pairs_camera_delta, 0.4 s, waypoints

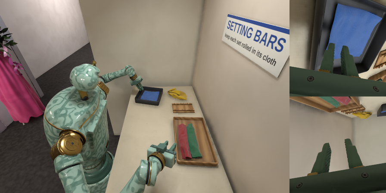R 119 225 668, 53 -18 83, -85 -11 52, 29. L -32 -69 1345, 50 77 39, 83 -29 -49, 14. Base. Camera 786, -5 -82 -57

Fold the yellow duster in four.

R: position x=+0 y=+0 z=+0 | L: position x=+9 y=-4 z=-4 rotation rx=+0.0 ry=-0.9 rz=+0.4 grip=+5 | base forward=+0 left=+0 turn_left=+0.0
